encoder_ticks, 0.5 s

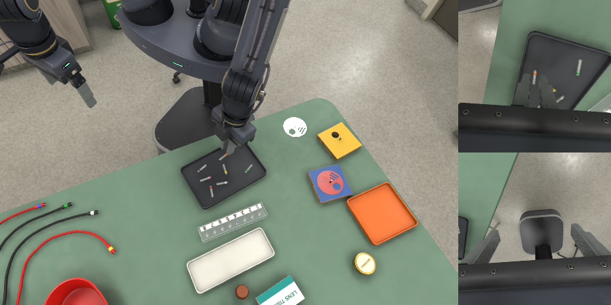R joints -39 45 -9 69 -11 77 36, 497 35 221, 0 0 -100, 0 -100 0, 110. L joints 31 17 0 125 -27 22 -24, 349 355 42, 17 -5 -98, 27 96 0, 13. Torso joints 542. Camera 681 561 753, -40 -24 -88, -53 84 1
1610,2564,1951,2837,1921,2921,2453,110,2398,2245,2051,3476,1742,2297,1770,13,542

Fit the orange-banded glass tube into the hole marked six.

1610,2564,1951,2837,1921,2921,2452,110,2394,2265,2042,3476,1731,2279,1779,13,542
